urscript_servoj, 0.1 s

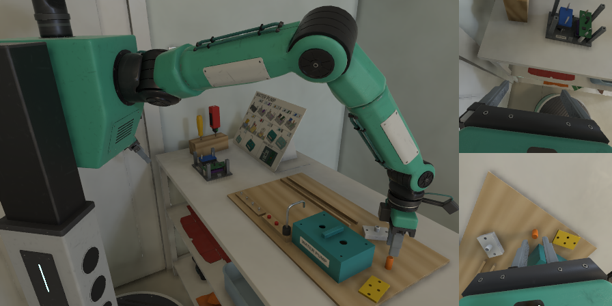R joints 57 117 -119 79 -52 40 -144, 31 -837 80, -1 0 -100, -99 12 1, 30. L joints 14 23 -43 124 28 -84 3, 450 34 96, 33 -41 -85, -78 -62 0, 110. Torso joints 706. Base. Camera -644 -571 610, 90 19 -40, 20 -98 -3
servoj([0.9994, 2.0455, -2.0805, 1.3864, -0.9069, 0.6931, -2.5100]) # right
rq_move(186) # right
servoj([0.2470, 0.4012, -0.7418, 2.1668, 0.4827, -1.4713, 0.0522]) # left
rq_move(0) # left
set_torso([0.706])
set_base([0.000, 0.000, 0.0000])

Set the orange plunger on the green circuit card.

servoj([1.0098, 2.0278, -2.1081, 1.3776, -0.9020, 0.6710, -2.5105]) # right
servoj([0.2462, 0.4021, -0.7416, 2.1676, 0.4823, -1.4705, 0.0522]) # left
set_base([0.000, 0.000, -0.0002])
